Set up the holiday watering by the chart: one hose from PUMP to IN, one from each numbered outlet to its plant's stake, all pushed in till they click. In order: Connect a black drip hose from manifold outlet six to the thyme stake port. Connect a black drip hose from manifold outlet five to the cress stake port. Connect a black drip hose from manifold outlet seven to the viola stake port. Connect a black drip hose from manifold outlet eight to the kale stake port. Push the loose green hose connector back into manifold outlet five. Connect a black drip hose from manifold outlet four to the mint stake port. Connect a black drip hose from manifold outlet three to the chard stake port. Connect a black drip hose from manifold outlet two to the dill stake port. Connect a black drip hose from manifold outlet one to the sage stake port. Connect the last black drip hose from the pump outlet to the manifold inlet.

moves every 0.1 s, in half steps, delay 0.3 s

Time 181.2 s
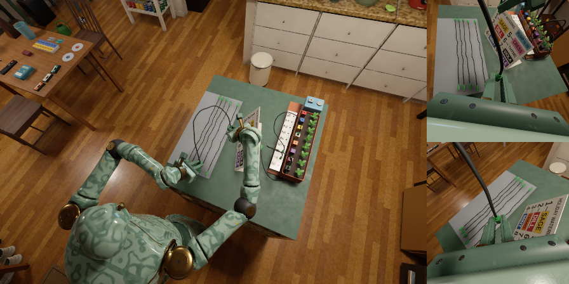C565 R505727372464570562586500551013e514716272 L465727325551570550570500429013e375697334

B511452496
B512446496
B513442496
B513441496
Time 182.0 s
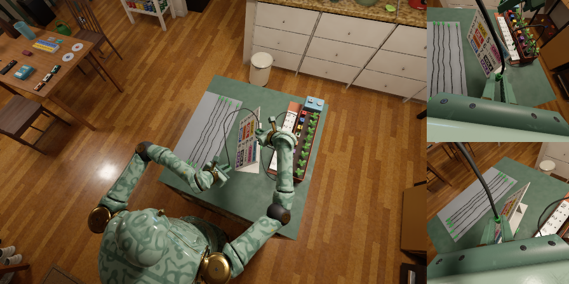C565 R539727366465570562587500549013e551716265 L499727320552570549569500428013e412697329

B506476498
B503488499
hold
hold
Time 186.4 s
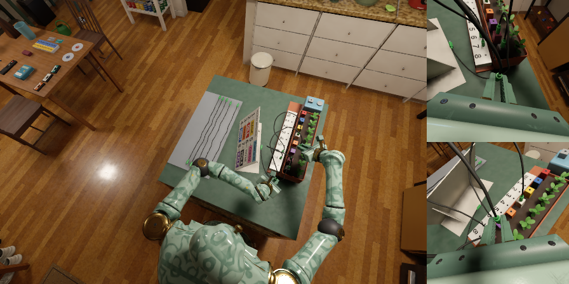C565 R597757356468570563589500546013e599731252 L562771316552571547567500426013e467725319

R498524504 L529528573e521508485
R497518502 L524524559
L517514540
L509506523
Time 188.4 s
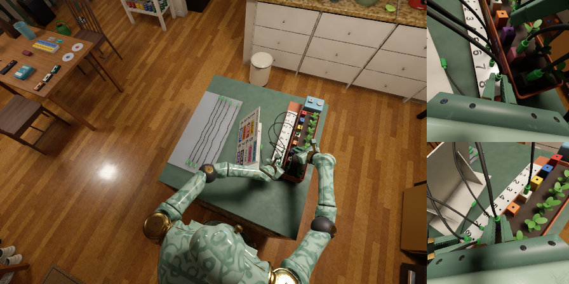C565 R596771358468571563589500545013e595736254 L573785343553570547567500426013e474730313

R499510498
R499510498
R499514498
R499516498
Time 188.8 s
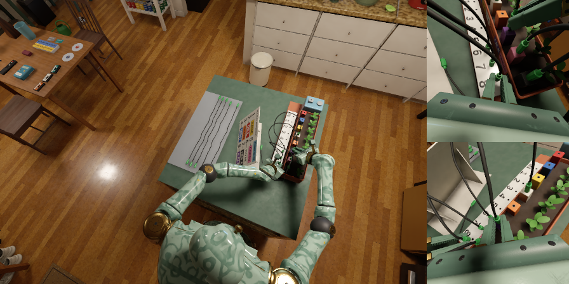C565 R595772358468571563589500546013e595737253 L573785343553570547567500426013e474730313

R499520498
R499522498
R499526498
R499530498
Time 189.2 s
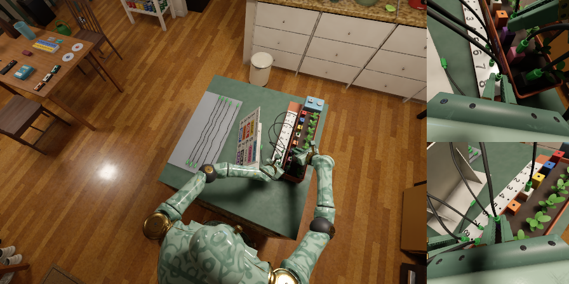C565 R595773358468570564589500545013e595738253 L573785343553570547567500426013e474730313

R499532498
R499530498
R499534498
R499540498
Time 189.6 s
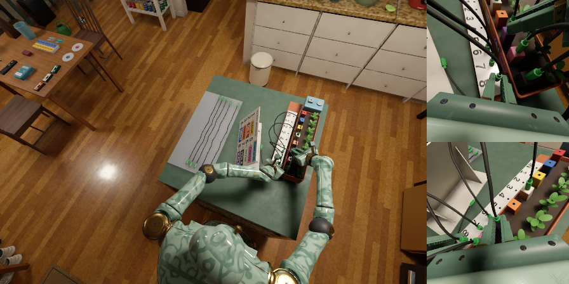C565 R595775358467569565589500545013e594739253 L573785342553570547567500426013e474730313

R502502503498500501500
hold
hold
hold
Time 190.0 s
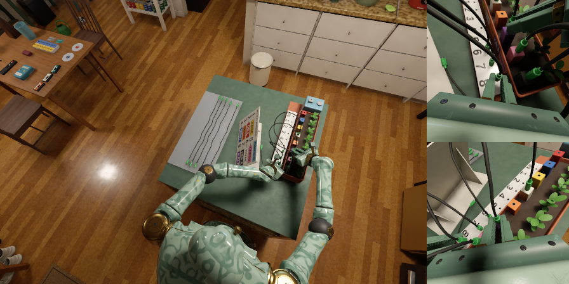C565 R595775358467568566589499545013e594739253 L573785342553570547567500426013e474730313

hold
hold
L500502500
L500506500
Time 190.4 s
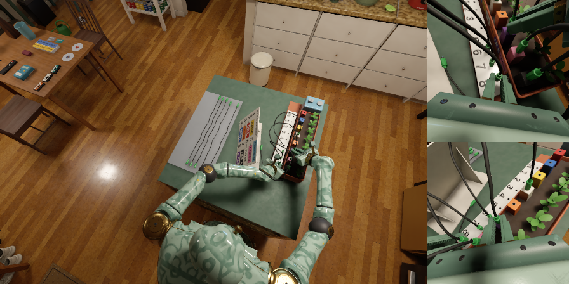C565 R595775358466568565589501546013e594739253 L573785343553570547567500426013e474730313

L501510502
L501512502
L500512500
L500512500
L500512500
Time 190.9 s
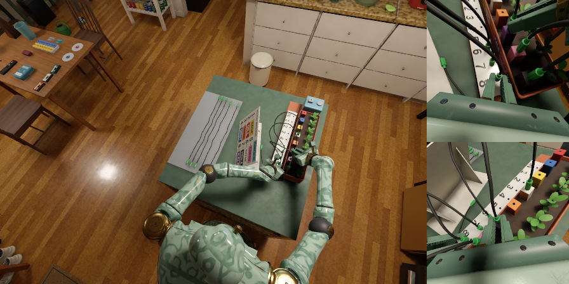C565 R595775358466568565589501546013e594739253 L573786343553570547567500426013e474730313

L500512500
L500512500
L500514500
L500516500
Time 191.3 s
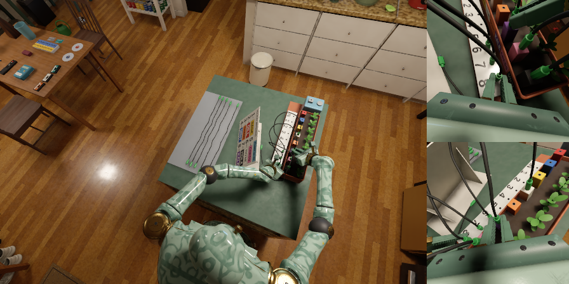C565 R595775358466568565589501546013e594739253 L573789343553570547567500426013e474732312

L500520500
L499522498
L499524498
L499528498
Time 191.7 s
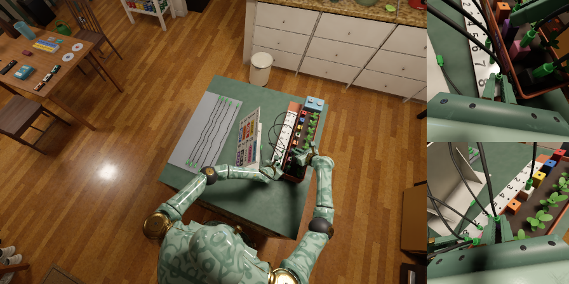C565 R595775358467568565589500546013e594739253 L573790343553570548567500426013e474733311

R501502502 L501500502500500500500
L500502500498500501500
hold
hold
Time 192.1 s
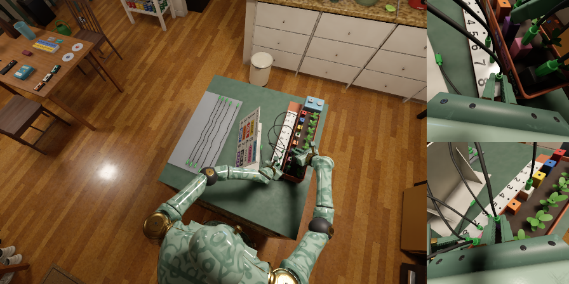C565 R595775358467568565589500545013e594739253 L573791343554569548567500426013e474734311

hold
hold
R500500500500500500500
hold
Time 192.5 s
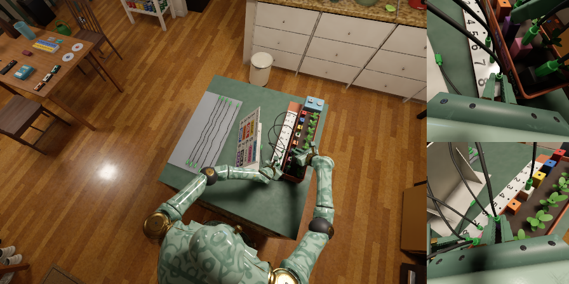C565 R595775358467568565589500545013e594739253 L573791343554569548567500426013e474734311

hold
hold
hold
R500500500500500500510 L500502500498500501510
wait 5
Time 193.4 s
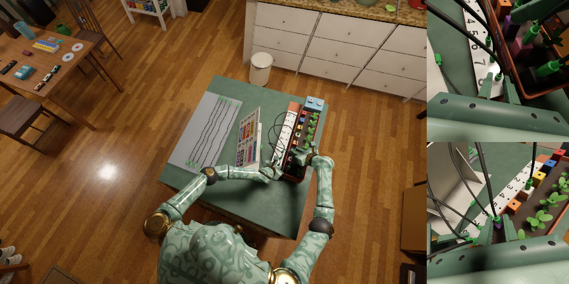C565 R596775358466568565589501545023e594739253 L573792343553570548567500426023e474734311

R500496500 L498494497
R500492497 L494488495
R502486493 L490478490
R506478488 L486468481498500501500
R505468486 L480460465
R503458488 L474458447
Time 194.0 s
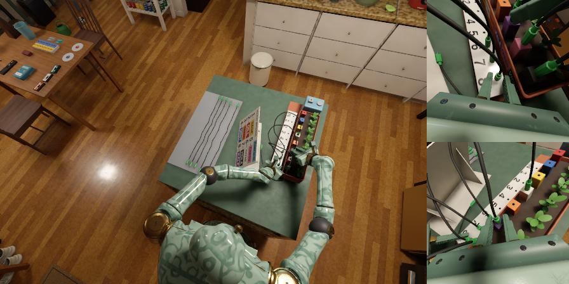C565 R596774358466568565589501545023e594739253 L573791342553570548567500426023e474733312

R501448492 L469456431e478484521
R501438494 L468456419e485484516
R504432495 L468454416e490486510
R504430492 L471450420e496484505
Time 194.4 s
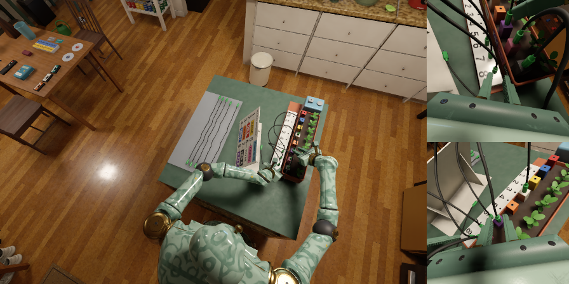C565 R597768356467568565589500545023e597737250 L569783335553571547567499425023e469731316

R503428488 L475438432e504474505
R507430485 L481426450e508464507
R507436485 L487414465e508454507
R507446485 L491404477e509444506
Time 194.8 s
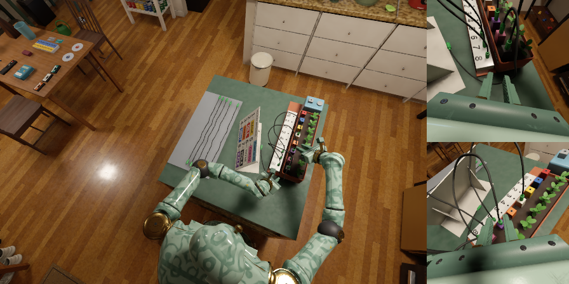C565 R598754355467568565589500545023e600732250 L562773318553570547567499425023e466728319

R505458489 L491400482
R502478493 L493404483
R500488497 L495418486
L497440490
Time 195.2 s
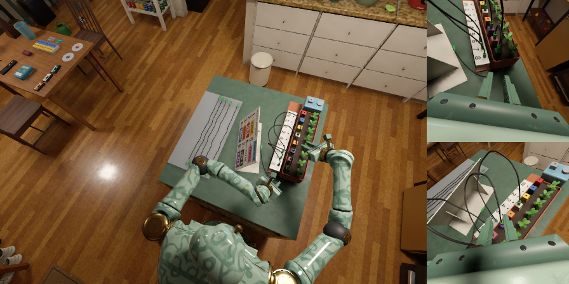C565 R599741352467568565589500545023e603726248 L559756310553571547567499425023e467718320

L498466494
L499486498
hold
L499498498
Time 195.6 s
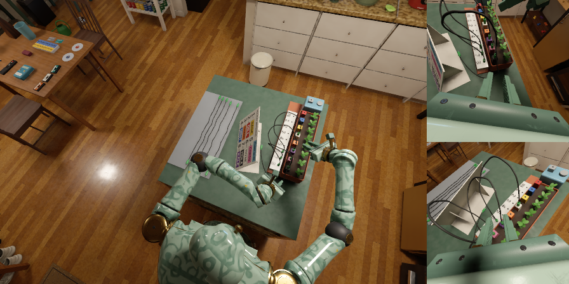C565 R599738351467568565589500545023e604724248 L558739307553571547567499425023e468708320

hold
R499492498 L499494498
R499478498e492484503 L499480498502500499500e498472497
R499460498e486468505 L499462498e495450494
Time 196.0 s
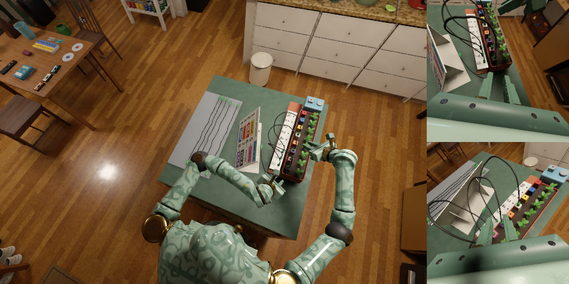C565 R599738351467568565589500545023e604725248 L558738307553571547567500426023e468707320

R498446497e485458506 L498448497e494438492
R498446497e486458508 L498448497e494442492
R501450502e486458508 L500452500e495448494
R501460502e486462508 L501460502e495454494
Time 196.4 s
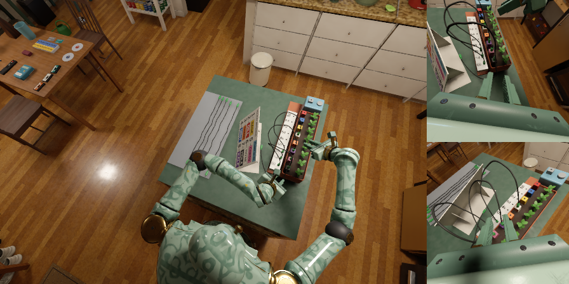C565 R600733351466568565589501545023e603721249 L558733307553570548567500426023e468701320

R500474500e485468503 L500472500e495464494
Re490484503 Le498480497
R500498500 L499498498
hold
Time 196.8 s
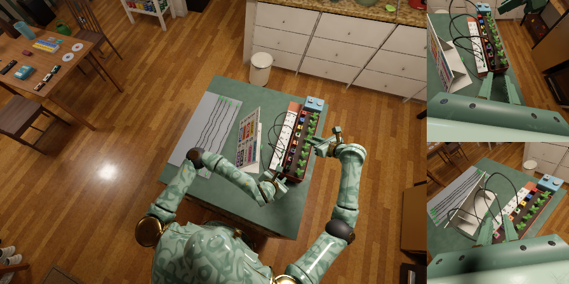C565 R600723351466568565589501546023e600712250 L558723307553570547567500426023e467690318

hold
hold
hold
B498497501
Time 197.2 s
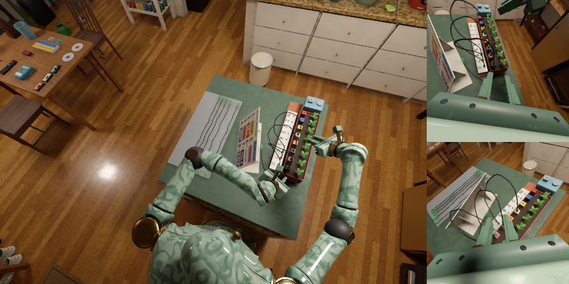C565 R600722351466568565589501546023e598710250 L558722307553570547567500426023e466687318

B495491503
B492485505
R504498495500500500500 B488479507
B485474509
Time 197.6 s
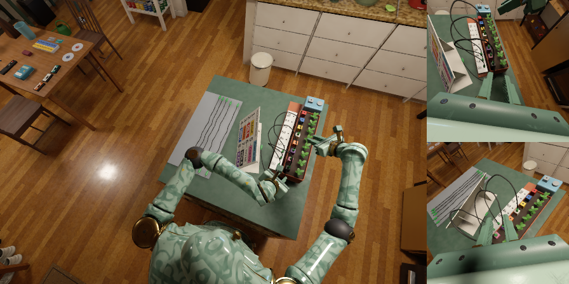C565 R599722351466568565589501546023e599710250 L558722307553570547567500426023e467687317

B483469510
R499498498 B481466511
B480463513
B479461513
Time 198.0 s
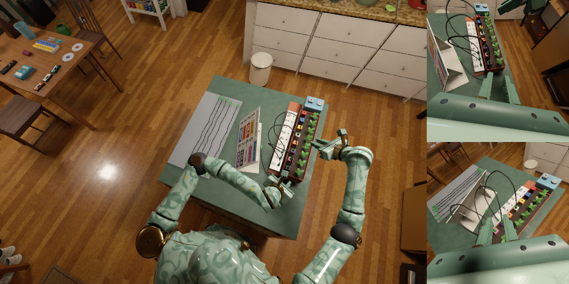C565 R603722346465568564588501547023e604710245 L562722301552570548568500427023e471687309

B478460513
B478460513
B478461513
B480463513
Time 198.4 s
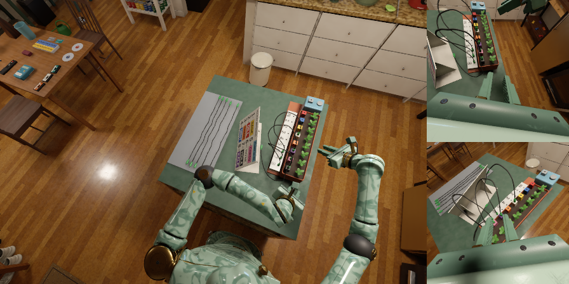C565 R609722336463568563586501550023e614710236 L570722290550570550571500429023e478687295

B482466512
B484470510
B486475508
R497498500 B489481506
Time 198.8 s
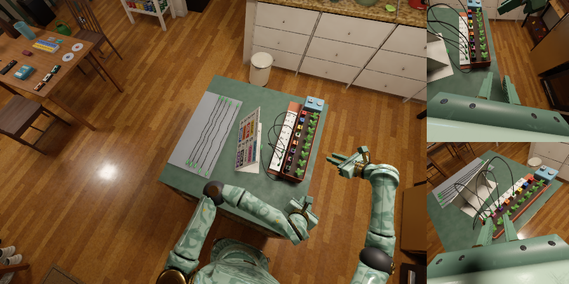C565 R616722326460568561584501554023e624710226 L579722278548570552573500432023e487687281

B492487504
B496493502
B498496503
B498495507
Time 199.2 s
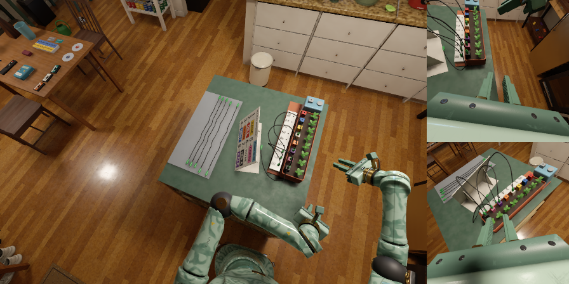C565 R622722320459568560583501556023e632710220 L585722271547570554575500434023e493687271

B497491515
B495487523
B493482530
B491477538
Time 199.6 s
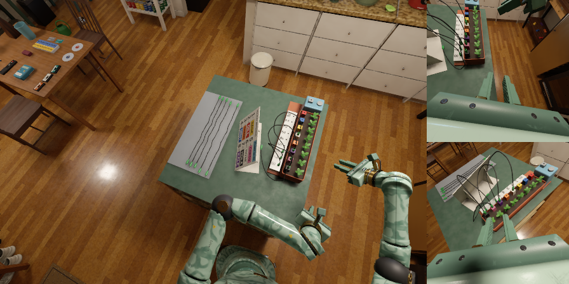C565 R621722320458568560582501557023e634710220 L586722271546570554576500435023e494687269

B490472545
B489468552
B488465557
B487462562
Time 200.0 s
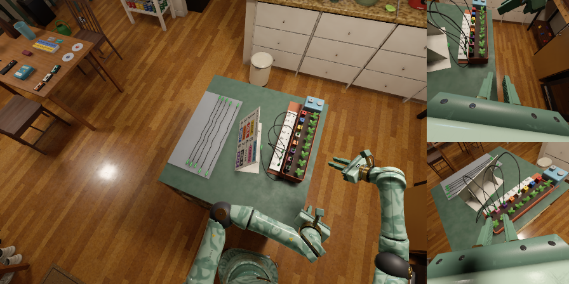C565 R615722323453568556577501564023e635710225 L584722271542570558581500442023e492687262

B486459566
B485457570
B485456572
B485454573
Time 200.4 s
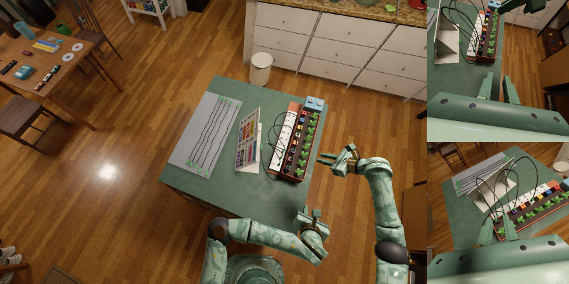C565 R602722328445568548566501575023e638710234 L579722272532570564590500456023e491687248

B485454574
B485454574
B485455573
B485456571
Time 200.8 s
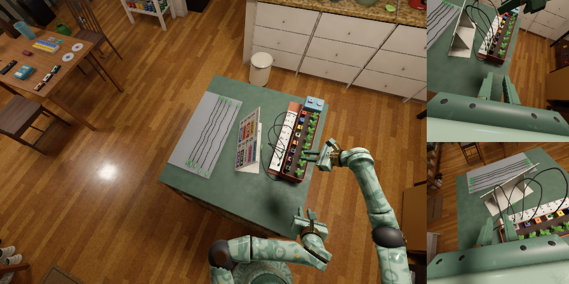C565 R586722331437568537551501586023e639710247 L575722272520570569596500473023e492687229

B485458568
B486461564
B488464559
B489467553
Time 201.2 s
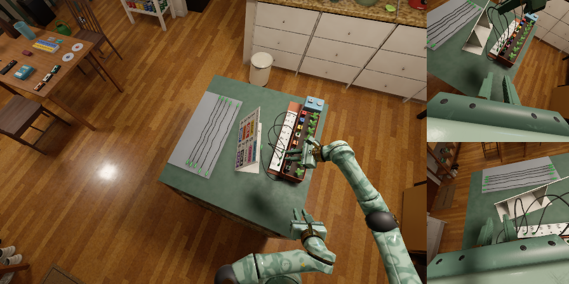C565 R566722331430568520529501596023e637710261 L569722270502570571600500497023e498687212

B489470548
B490474541
B492479534
B494484526
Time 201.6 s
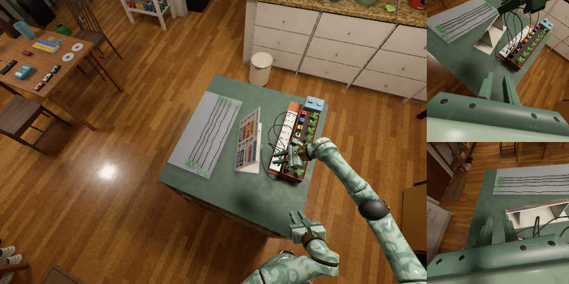C565 R551722328427568508511501599023e634710271 L564722269490570571599500514023e505687198

B496489519
L497500500 B498494511
B499497506
B497494512
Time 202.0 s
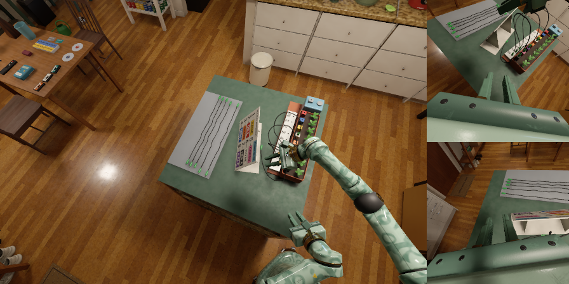C565 R543722324427568500501501600023e631710277 L563722267483570569597500525023e510687191

B493487526
B490479541
B488473553
B486467563
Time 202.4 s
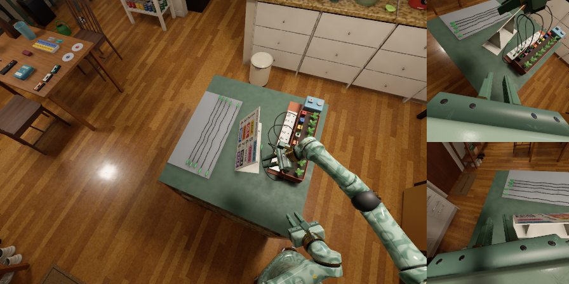C565 R539722323427568498498501600023e630710278 L561722266480570568596500528023e512687189

B484464571
B483462575
B484462575
B484463572
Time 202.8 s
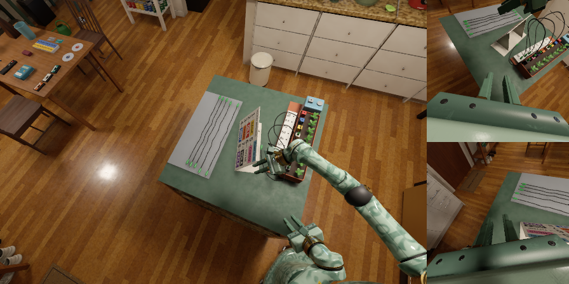C565 R527722315428568487483501599023e623710284 L557722262471570565591500542023e520687178

B485466565
B487471555
B490478543
B493485530
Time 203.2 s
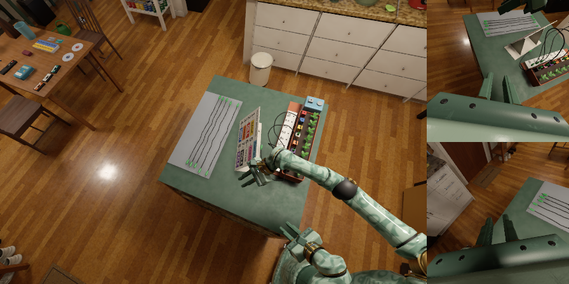C565 R511722300433568472462501593023e611710290 L552722255457570557580500560023e533687164

B496492515
B497494512
B495488524
B492479540
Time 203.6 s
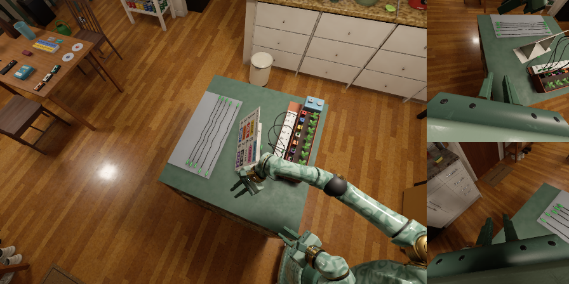C565 R504722289437568463450501587023e604710293 L550722250450570551571500570023e543687158

B491475548
B491476546
B493483534
B497492516
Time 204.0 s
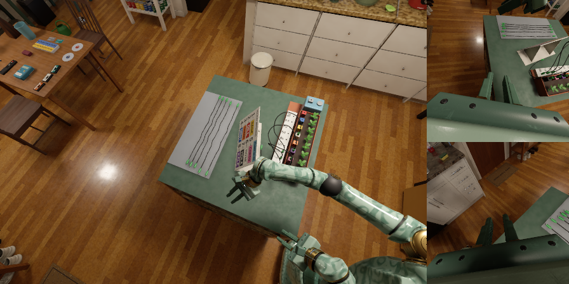C565 R500722284439568460445501584023e599710294 L548722247447570548567500574023e549687155

hold
hold
hold
hold
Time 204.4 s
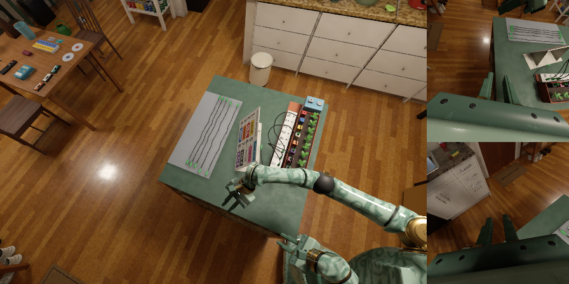C565 R495722275444568453436501577023e593710295 L547722244442570541558500581023e556687152

hold
hold
hold
hold
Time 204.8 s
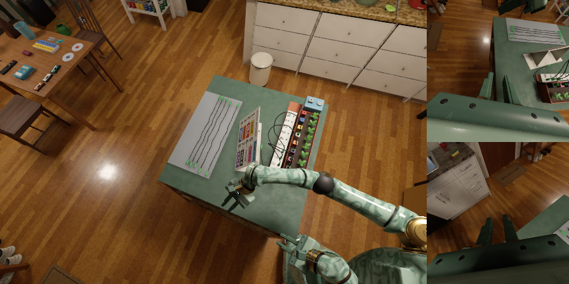C565 R495722275444568453436501577023e593710295 L547722244442570541558500581023e556687152

R503500500
R510508507508498497500
R519518519514494492500
R532532534525488487500
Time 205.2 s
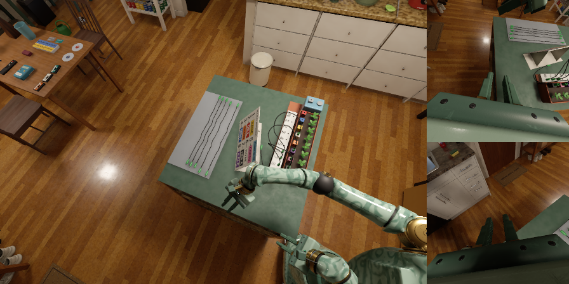C565 R495722275444568453436501577023e593710295 L547722244442570542558500581023e556687152

R543546545534484482500
R552554554542482479500
R557556557543480478500
R558556559545480477500
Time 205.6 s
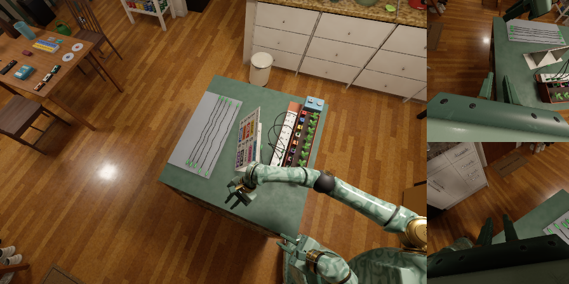C565 R500727280452578460432495573023e594709297 L547722244442570542558500581023e556687152

R557556560545480477500
R555556561545480477500
R558556562545480477500
R560558565545482477500
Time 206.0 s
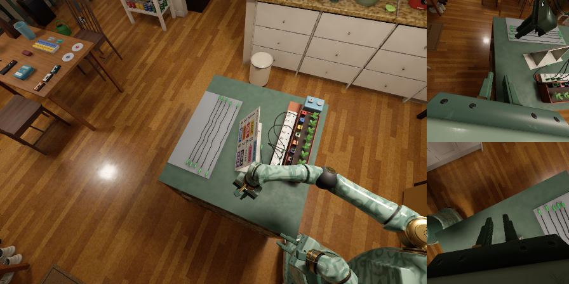C565 R511739292469593482421485559023e597709300 L547722244442570542558500581023e556687152

R563560568545482477500
R563560568545480477500
R565560571545480477500
R565560571545480480500
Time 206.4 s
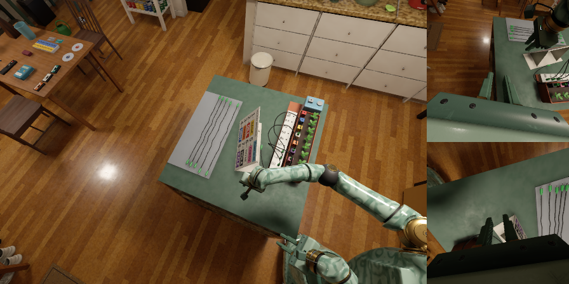C565 R523751306486598510411483542023e601711304 L547722244442570542558500581023e556687152

R563558573545480480500
R562558571543480478500
R561558569543482478500
R556560566539484482500
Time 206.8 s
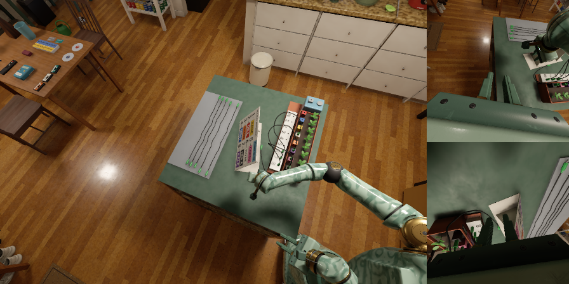C565 R536764322497591541404487523023e608716308 L547722244442570542558500581023e556687152

R544562560529486486500
R527564550518492491500
R514564539509496496500
R506550525
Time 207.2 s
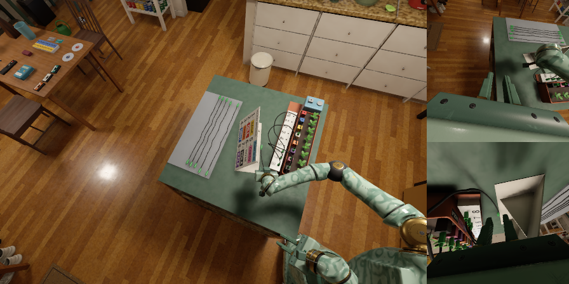C565 R548776336503575566400497508023e616721311 L547722244442570542558500581023e556687152

R502530513
R499514506
R500506503
hold
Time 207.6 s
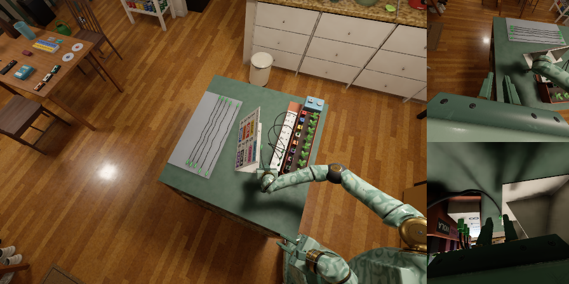C565 R551788344504571571400501505023e617725309 L546722244442570542558500581023e556687152

hold
hold
R502508506500498500500
R505520514500496500500
R510534520501492502500
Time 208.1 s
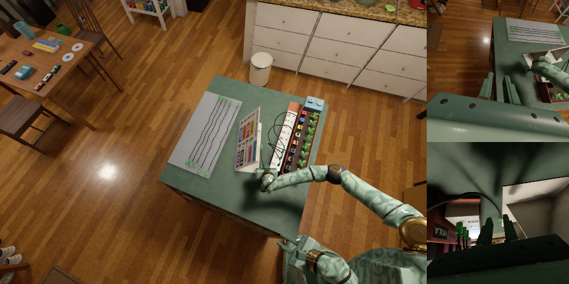C565 R551790345504571570400500505023e617726309 L547722244442570542558500581023e556687152

R511540525501492502500
R507542517500494500500
R502538506
R501526502
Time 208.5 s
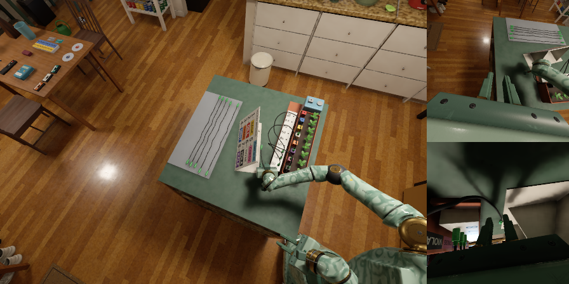C565 R552795348501571571400500502023e618727309 L547722244442570542558500581023e556687152

R502514499
R502512499
hold
hold
